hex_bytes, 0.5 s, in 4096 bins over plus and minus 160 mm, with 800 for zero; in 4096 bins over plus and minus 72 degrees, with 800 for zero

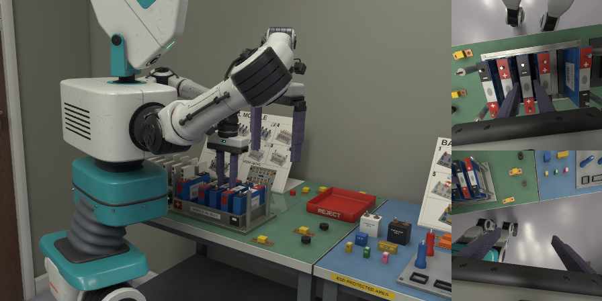R 125 271 1105, 0 100 0, 61 0 -79, 128. L 14 475 1449, 0 100 0, -82 0 57, 35. Base. Camera 1399, 1 24 97, 100 -3 0

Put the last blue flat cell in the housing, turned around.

80080080080080080000080DB61550800800800B46800800800
